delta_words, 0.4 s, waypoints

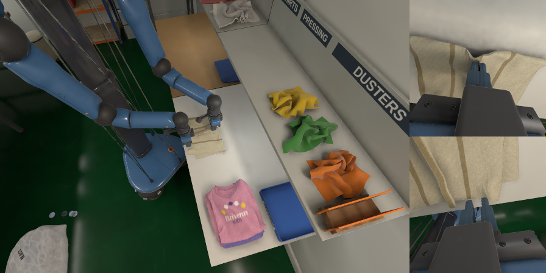R -122 949 526, 5 100 2, 25 0 -97, 16. L 22 953 626, 0 100 0, 25 0 -97, 2. Base. Camera 1002, -3 86 51, 100 3 0

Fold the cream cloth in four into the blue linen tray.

R right 2 down 28 near 24 tipnear 1 tipleft 3 L right 1 away 1 tipnear 1 close 2 B500500500
